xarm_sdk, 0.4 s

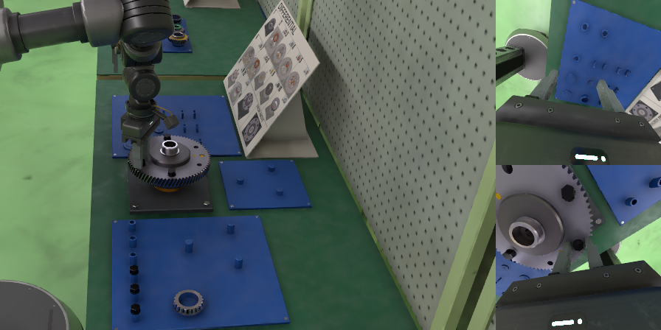R 445 -81 104, 0 0 -100, -45 -90 0, 27. L 431 301 161, 0 0 -100, 100 4 0, 75. Base. Camera 396 -1419 987, 19 81 -55, 98 -17 9
right.set_servo_cartesian([444.8, -80.6, 104.2, 179.9, -0.2, -26.5])
right.set_gripper_position(208)
left.set_servo_cartesian([430.9, 300.6, 160.5, -179.8, 0.0, 92.5])
left.set_gripper_position(576)
base.move(0.0, 0.0, 0.0)

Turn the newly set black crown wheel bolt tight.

right.set_servo_cartesian([445.1, -80.6, 103.9, 179.8, -0.2, -22.7])
right.set_gripper_position(70)
left.set_servo_cartesian([430.8, 300.1, 160.7, -179.9, 0.0, 92.5])
